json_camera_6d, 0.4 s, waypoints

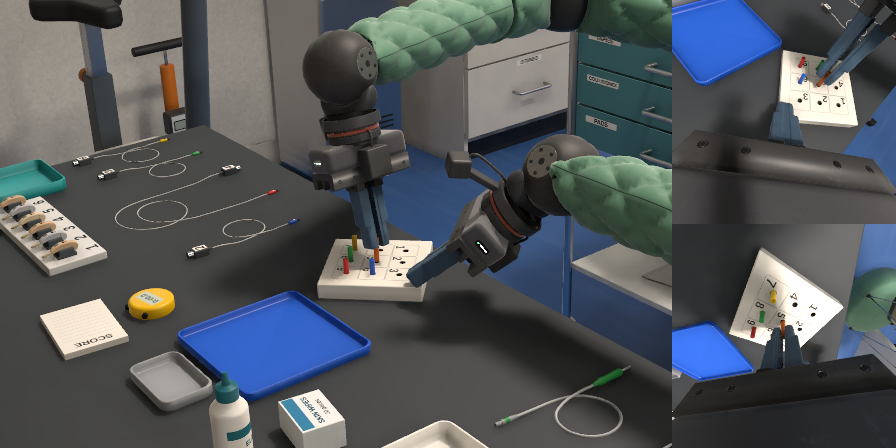R 47 16 1355, 20 96 21, 83 -28 48, 5. L 97 58 1299, -70 53 48, 28 -41 87, 0. Camera 1437, -6 -91 -42
{"right": {"position": [0.047, 0.016, 1.355], "rotation": [-0.522, -0.072, 0.850, 0.828, -0.281, 0.485], "gripper": 0.005}, "left": {"position": [0.097, 0.058, 1.299], "rotation": [-0.656, -0.741, -0.146, 0.275, -0.414, 0.868], "gripper": 0.000}}

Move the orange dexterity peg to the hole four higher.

{"right": {"position": [0.047, 0.028, 1.362], "rotation": [-0.523, -0.072, 0.850, 0.828, -0.280, 0.486], "gripper": 0.000}, "left": {"position": [0.097, 0.062, 1.301], "rotation": [-0.662, -0.736, -0.142, 0.275, -0.414, 0.868], "gripper": 0.000}}
